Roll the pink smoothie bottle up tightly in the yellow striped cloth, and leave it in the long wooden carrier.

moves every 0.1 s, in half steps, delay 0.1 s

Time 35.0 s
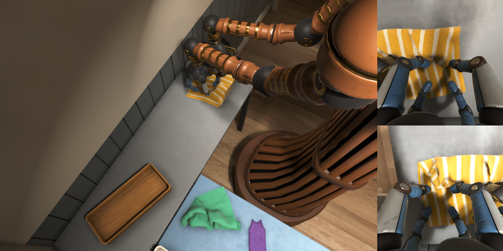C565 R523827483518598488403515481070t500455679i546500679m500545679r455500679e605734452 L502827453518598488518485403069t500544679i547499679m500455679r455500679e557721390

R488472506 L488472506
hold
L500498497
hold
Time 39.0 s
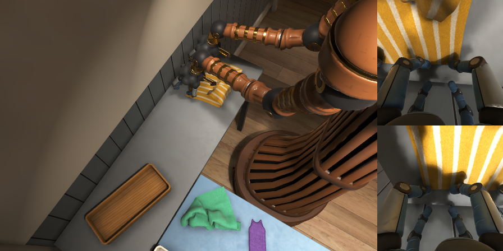C565 R499830499470594516408476468069t500457678i544501679m500545679r455500679e612737447 L478830457469594513532524408067t500542678i544499679m500455679r455500679e565731373

Rt500501501i498499500m500497500r503500500 Lt500501502i499502501m500502500r503500500
R501508496t500503501i496499501m500495500r505500500 L501506498t500498501i497501501m500504500r505500500
Rm500495500r505500500 L503504500r505500500
R502508494499498502500t500503501i496499501m500495500r505500500 L504506501t500497501i496501500m500504500r505500500
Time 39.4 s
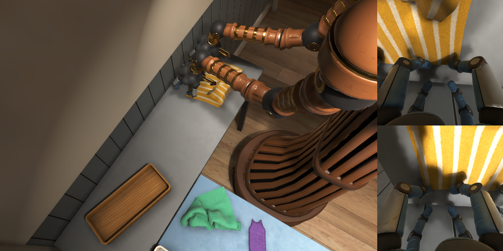C565 R499830499470594517408477468065t500459678i543501679m500543679r457500679e612737447 L478830457469594513532523408065t500542678i543499679m500457679r457500679e565731373

R503508492t500504501i495499500m500495500r505500500 L506506499t500497501i495501500m500505500r505500500
R503508492i495499500m500495500r505500500 L506506499t500497501r505500500
R503508492t500504501i495498500m500495500r506500500 L506506499t500497501i496502500m500505500r505500500e506498505
R503508490t500504501i495499500m500494500r506500500 L506506499t500497501i496502500m500505500r505500500
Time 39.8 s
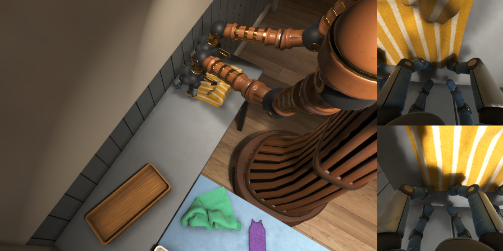C565 R499830498470594516408476467052t500465678i537501679m500537679r463500679e613737447 L479830457469594513532523408054t500536678i538498678m500462679r463500679e565731373

R503508490t500504501i495499500m500494500r506500500 L506506502t500497501i496502501r505500500
R505508491t500504501i496499501m500494500r506500500 L507506501t500497501i497501501m500505500r505500500
R505508491t500503501i496499501m500494500r506500500 Lt500497501i497501501m500505500r506500500
R505508491t500503501i496499501m500494500r506500500 L506504499t500497501i496501501m500505500r506500500
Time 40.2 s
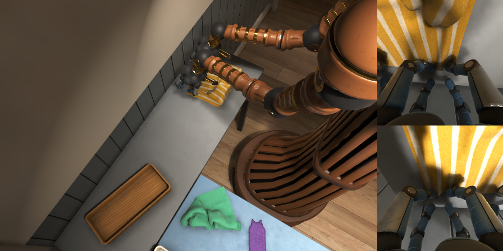C565 R499831497470594516409476467041t500471678i532501678m500532679r469500679e613737446 L480830458469594513532524408045t500530678i533499678m500466679r468500679e567731373

R505506491t500503501i496499501m500494500r506500500 L506506499t500497501i496501501m500505500r506500500
R503506492t500503501i496499501m500494500r506500500 L506506499t500497501i496501501m500505500r506500500
R503506492t500503500i496498500m500494499r506500499 L506506499t500497501i496501501m500505500r506500500
R503506492t500503500i495498500m500494499r506500499 L506506499t500497501i496502501m500505500r506500500
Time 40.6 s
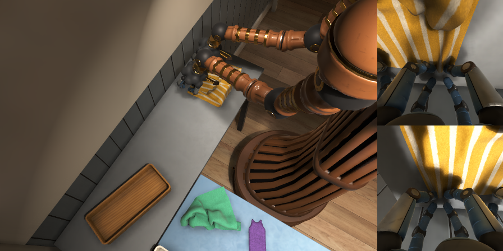C565 R500831495470594516409476467026t500478678i525502679m500524679r476500679e614737445 L482831458469594514532524408032t500524678i527498679m500472679r475500679e567731373

R503506492t500503501i496498501m500494500r506500500 L506506499t500497501i496502500m500505500r506500499
R503506492t500502501i496498501m500495500r505500500 L504506498t500497501i495502500m500505500r506500499
R503506492t500502502i496498501m500495500r505500500 L505506497t500497501m500505500r506500500
R503506492t500503501i496498500m500494499r506500499 L507506498t500497501i496502501m500506500r505500500
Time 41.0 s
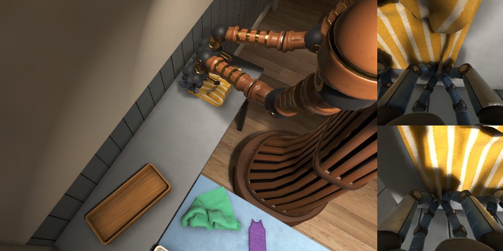C565 R500831494469594516409476467014t500484678i518502678m500518679r482500679e615737445 L483831459469594514532524408021t500518678i521498678m500478679r482500679e567731373

R505506494t500503501i496498500m500495500r506500500 L506506499t500497501i496501501m500506500r505500500
R505508491t500504501i495498500m500495500r505500500 L506504499t500497501i496501501m500506500r506500500
R505508491t500504500i495498500m500495500r505500500 L507506498t500497501i496501501m500506500r506500500
R505508491t500504500i501498500m500494499r507500499 L507506498t500496500i495501500m500506499r506500499
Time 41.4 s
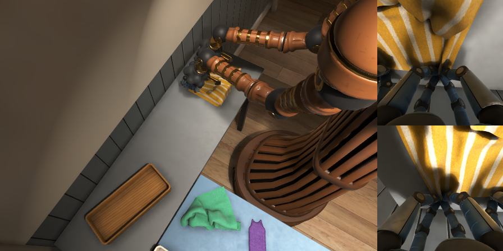C565 R501832493469594516409476467005t500488678i515502679m500513679r488500680e616737444 L484831459469594514532524408009t500512678i515499679m500484679r487500680e568731372

R506510489t500505500m500492500r509500501 L506506499t500496500i500502500m500507499r509500500
R506510489t500501499m500491500r509500499 L507508501t500495500m500507499r509501500
R506510489m499489499r510499498 L509508502t500500499m500508499r510501499
Rt500504498i494497498m499490494r513499494 Lt500501500m500510500
